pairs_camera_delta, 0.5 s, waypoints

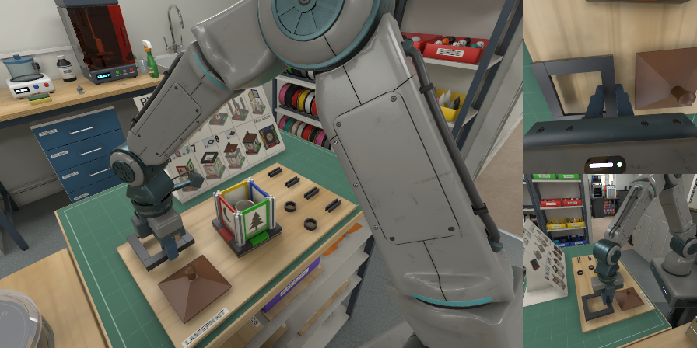R -194 160 571, 2 82 57, 67 41 -62, 18. Camera 492, -2 -82 -57

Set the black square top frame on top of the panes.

position x=+46 y=-90 z=-48 rotation rx=+0.1 ry=+1.2 rz=+0.7 grip=-18
